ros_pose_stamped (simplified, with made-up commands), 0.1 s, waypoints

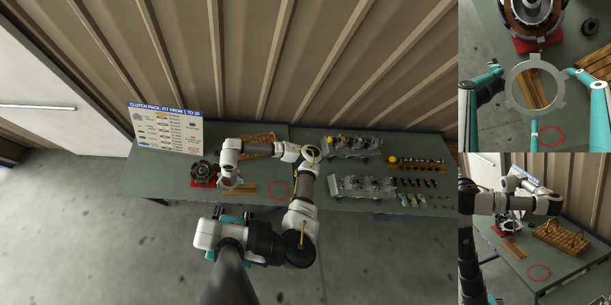R 316 64 143, 0 -1 -100, 77 -64 0, 152, tips 0 -82 200, 71 41 200, -72 41 200. Base. Camera 39 6 1115, 42 9 -91, 20 -98 0
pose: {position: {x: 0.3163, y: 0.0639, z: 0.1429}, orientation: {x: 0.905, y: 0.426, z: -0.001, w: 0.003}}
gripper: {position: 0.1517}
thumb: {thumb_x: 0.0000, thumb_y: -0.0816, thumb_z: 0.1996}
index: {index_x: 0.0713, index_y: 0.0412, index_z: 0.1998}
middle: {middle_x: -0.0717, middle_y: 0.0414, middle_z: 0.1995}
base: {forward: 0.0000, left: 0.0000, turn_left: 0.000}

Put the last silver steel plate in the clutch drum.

pose: {position: {x: 0.3259, y: 0.1383, z: 0.1711}, orientation: {x: 0.877, y: 0.481, z: -0.001, w: 0.002}}
gripper: {position: 0.1379}
thumb: {thumb_x: 0.0000, thumb_y: -0.0604, thumb_z: 0.2022}
index: {index_x: 0.0404, index_y: 0.0241, index_z: 0.2028}
middle: {middle_x: -0.0397, middle_y: 0.0254, middle_z: 0.2025}
base: {forward: 0.0001, left: 0.0002, turn_left: 0.000}
